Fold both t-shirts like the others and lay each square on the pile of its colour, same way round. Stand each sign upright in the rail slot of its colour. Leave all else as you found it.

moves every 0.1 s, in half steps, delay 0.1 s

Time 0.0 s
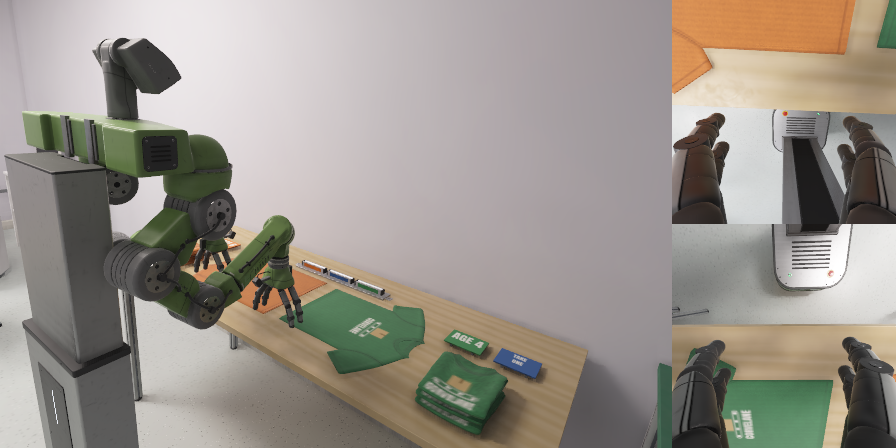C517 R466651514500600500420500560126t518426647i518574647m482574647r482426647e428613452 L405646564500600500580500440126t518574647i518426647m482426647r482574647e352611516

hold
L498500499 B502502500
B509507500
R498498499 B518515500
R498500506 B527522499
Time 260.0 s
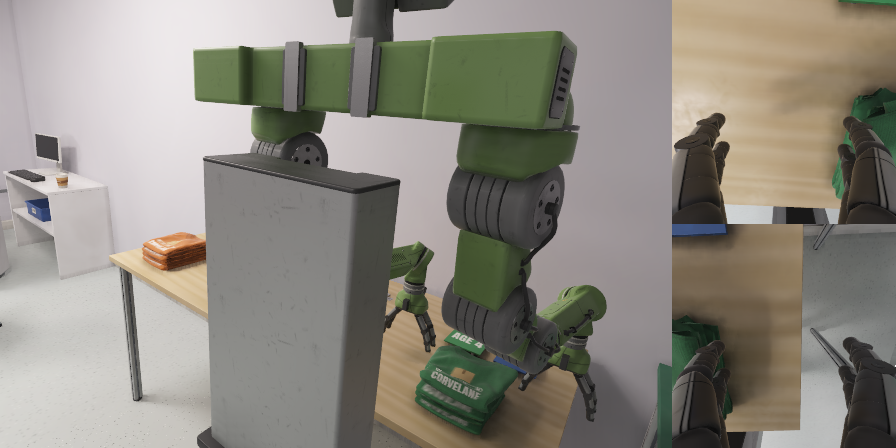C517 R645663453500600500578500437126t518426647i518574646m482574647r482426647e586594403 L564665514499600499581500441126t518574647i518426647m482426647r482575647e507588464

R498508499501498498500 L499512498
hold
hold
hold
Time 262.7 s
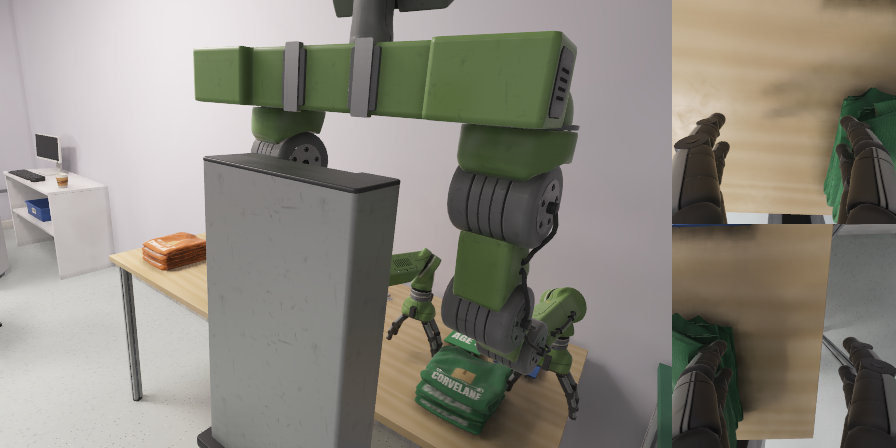C517 R639667458500600500579499438126t518428647i518574646m482574647r482428647e583596404 L569668510500600500580500440126t518571648i518426647m482426647r482573648e509589463

Rt501497499 Lt500505498r500502499
Rr500497499 Lt500506498r500503499
Rt500496499 Lt500506497
R496498501t500496498r500496498 Lt500507497r500503499
R495496503t500495498 L501496496t500507497r500503499
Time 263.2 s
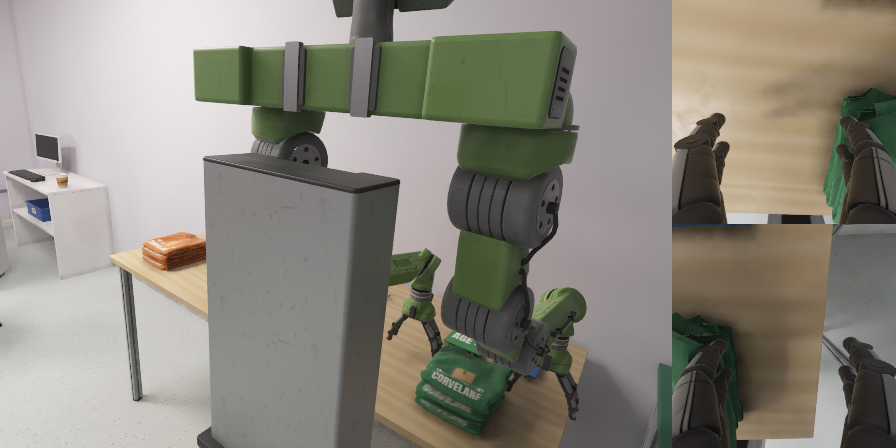C517 R638667458500600500579499438126t519428648i518574646m482574647r482428647e583596404 L569668510500600500580500440126t518571647i518426647m482426647r482573647e509589463

R493496504 L504496495t500507497
R490494505t500494498r500495498 L504494493t500508497r500504499
R488494507t500493497r500494498 L504494493500502500500
R488494507 L507494492t500509497r500506498
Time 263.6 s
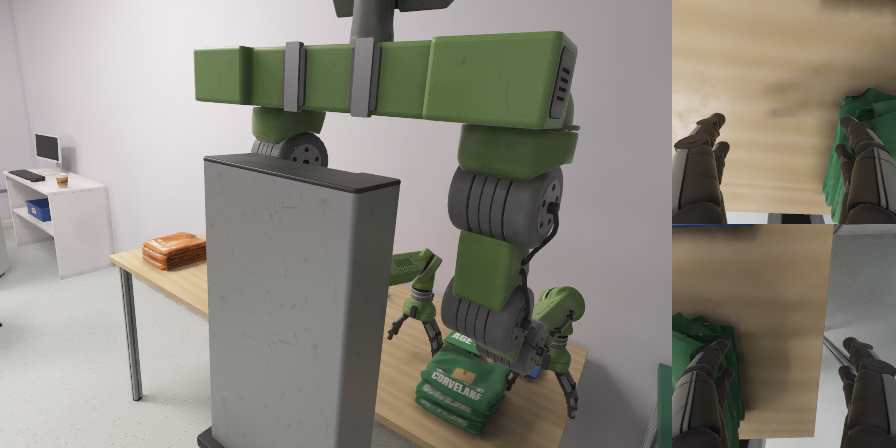C517 R638667458501600499579499438126t519430648i518574646m482574647r482430648e583596404 L569667509500600500580500440126t518571647i518426647m482426647r482571648e510589463

R488496507t500490496r500491497 L507492492t500511496
R488496507r500489496 L507492492r500508496
R488496507t500487495r500487495 L507494492t500514494r500510495
R488498505t500486494r500485494 Lt500516494r500511495
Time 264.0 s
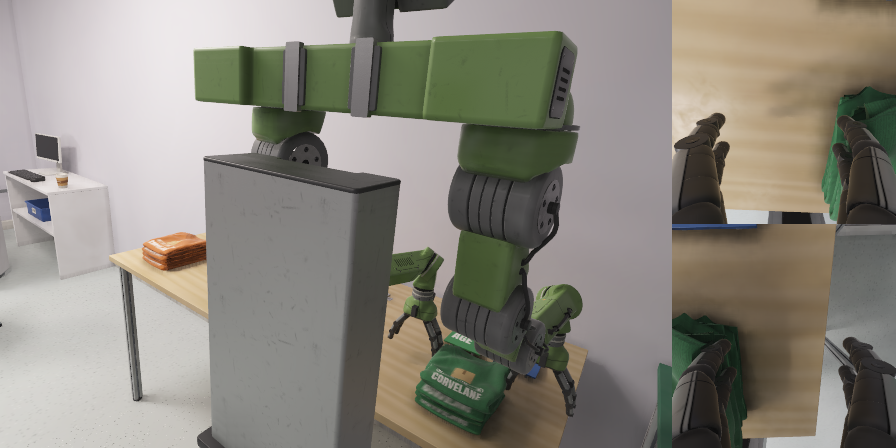C517 R637666459501600499579499438126t519432649i518574646m482574647r482433649e582596404 L570667509499600500580501440126t518568649i518426647m482426647r482569649e510588463

Rt500484493r500484493 Lt500517493r500513495
Rt500483493r500483492 Lt500519492r500514494
Rt500482493r500481492 Lt500520491r500515494
Rt500482493r500481492 L506498493t500521491
Rt500481492r500480491 Lt500521490r500516493
Rt499481491 Lt500522489r500516493
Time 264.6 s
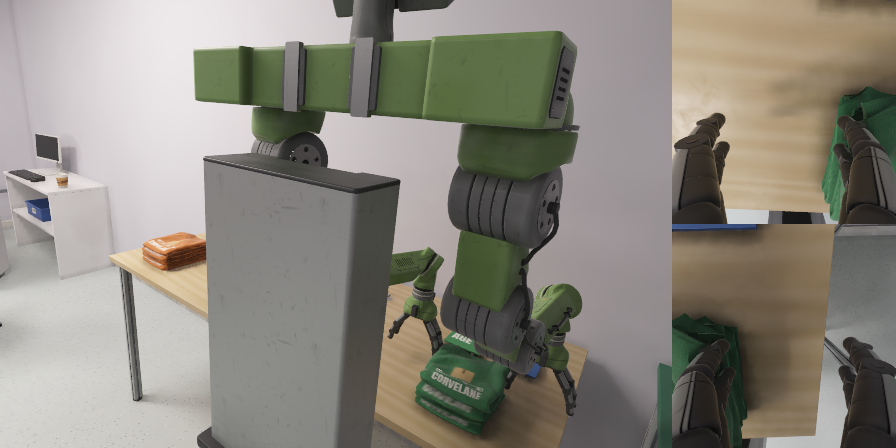C517 R637666459502600499578498438126t519430648i518574646m482574647r482431649e582596404 L570666509499600500580501440126t518569649i518426647m482426647r482570648e510588463

Rt499480491r500480490 Lt500523489r500517493
R489502503t499481491r500479490 L504500493t501522490r500516493
R496504499t500482491 L499504496t501519491
R509502490t500498499 L490504505t500495502r500504497
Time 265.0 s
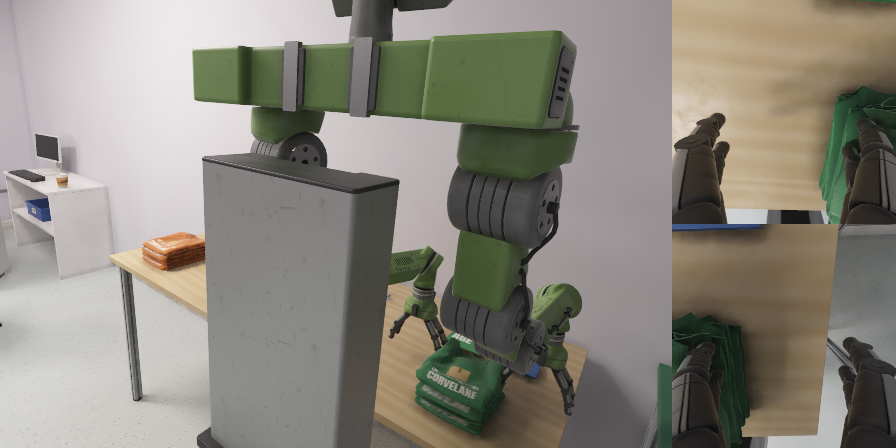C517 R636666459500600500579500438126t518413641i518574646m482574647r482414641e582596404 L570666508500600500580499440126t519590639i518426647m482426647r482583643e510588463

R519496485t501511506r500501500 L485498510t500485508r500492504
R520494481t501514507r500512506 L482496511t500485507r500489505
R518494480t501511505r500515507 L480494511t500490504r500490504
R517494484r500512506 L483494509r500495502
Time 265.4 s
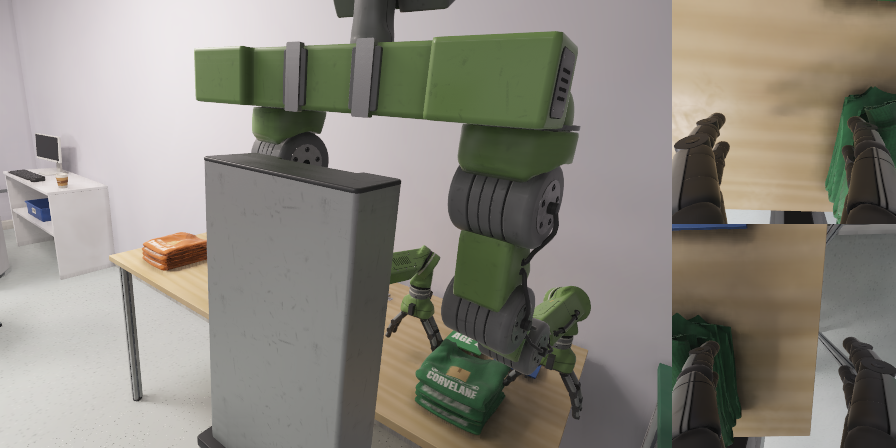C517 R640666456500600500579500438126t519422645i518574646m482574647r482417642e584595404 L568666511500600500580500440126t519577646i518426647m482426647r482577645e509589463

R514490489t500502501 L487492509499500502500
R509486492498500501500 L489488507
R506480493497500503500 L492478506498500501500
R505470497497500503500 L493468504497502503500
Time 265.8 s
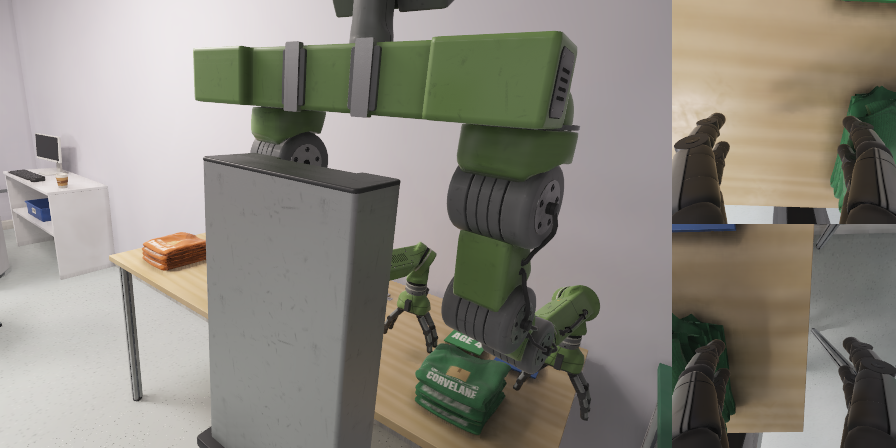C517 R643664454499600499579500438126t519426647i518574646m482574647r482425646e585594404 L565664513499600499580500440126t519573646i518426647m482426647r482574646e508588463

R502464499495500503500 L495460503497502503500
R502460499 L498460501497502503500
R501462498498500501500 L498462501
R500468500498500501500e505494504 L498468501498500501500e508478509
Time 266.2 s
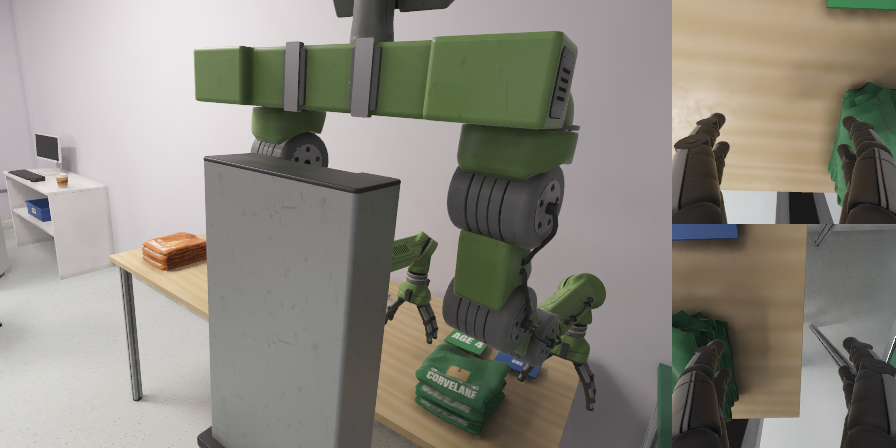C517 R644656454498600497579500438126t519426647i518574646m482574647r482426647e587592405 L565656513497600497579500439126t519573646i518426647m482426647r482574647e508585464

R498482499e508492507 L498482499498500501500
hold
hold
hold
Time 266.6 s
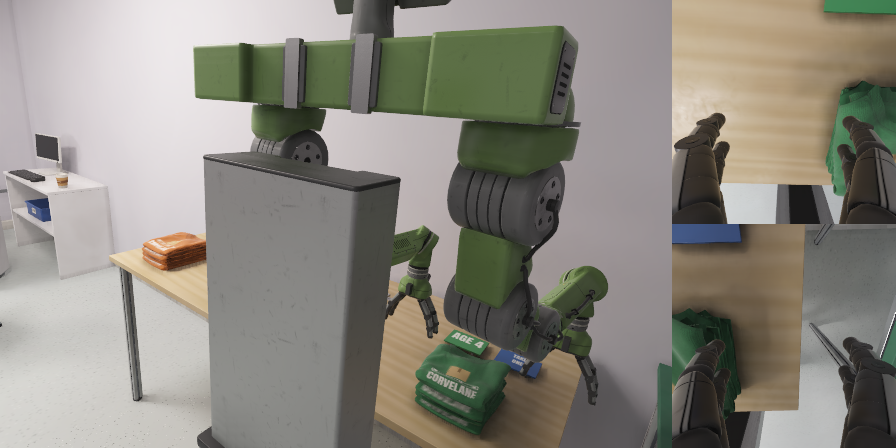C517 R644653454497600496579500438126t519426647i518574646m482574647r482426647e588590406 L565653514497600496579500439126t519573646i518426647m482426647r482574647e509582465

hold
hold
R497496497
L498498499
hold
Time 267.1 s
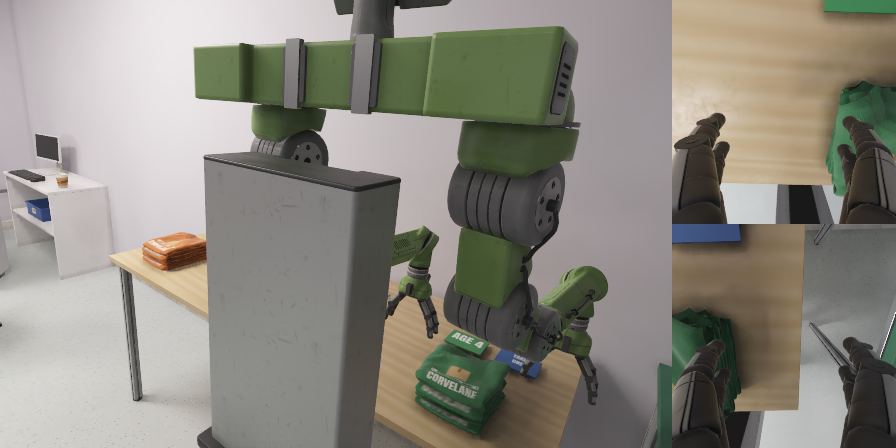C517 R644653454497600496579500438126t519426647i518574646m482574647r482426647e588590405 L565653514497600496579500439126t519573646i518426647m482426647r482574647e509582465

R496498499
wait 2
L495504496
L492514493
L488522492502500499500
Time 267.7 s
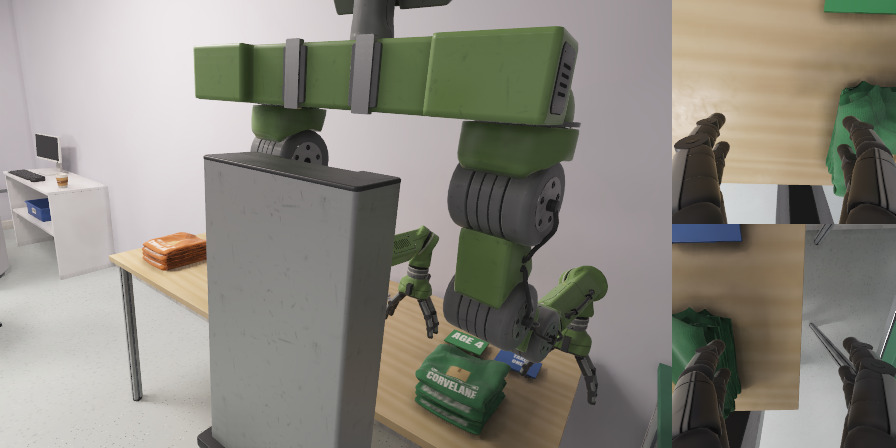C517 R644653454497600496579500438126t519426647i518574646m482574647r482426647e587590405 L564653514497600496579500439126t519573646i518426647m482426647r482574647e509582465

L488524492
L486526490502498499500
L489526488503498497500
L489528488
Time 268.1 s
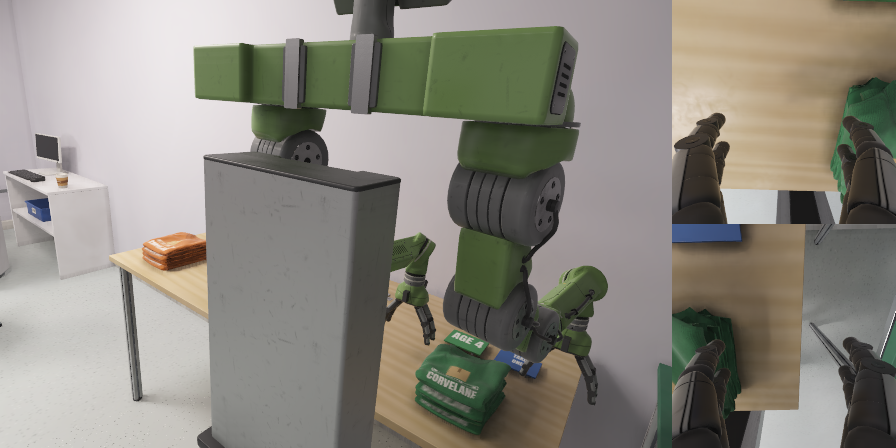C517 R644653454497600496579500438126t519426647i518574646m482574647r482426647e587590405 L562659512497600497579501439126t519573646i518426647m482426647r482574647e506585463

L489524488503498497500
L489522488
L491518489502500499500
L497514489502500499500
